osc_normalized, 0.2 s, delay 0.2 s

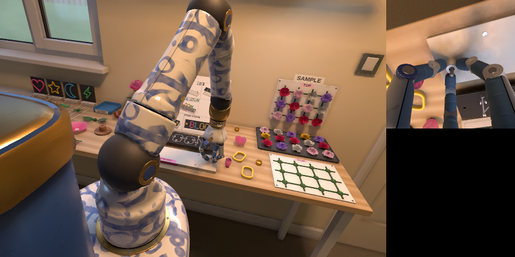R 471 -137 40, 0 0 -100, 71 71 0, 17, tips 0 -16 146, 15 9 146, -14 8 146. Base. Camera -232 -161 550, 87 14 -48, 20 -98 8

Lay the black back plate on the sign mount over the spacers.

[0.022, 0.062, 0.164, -0.034, -0.149, -0.117, 0.13, 0.000, -0.073, 0.001, 0.061, 0.036, 0.000, -0.060, 0.036, 0.000, 0.000, 0.000, 0.000]
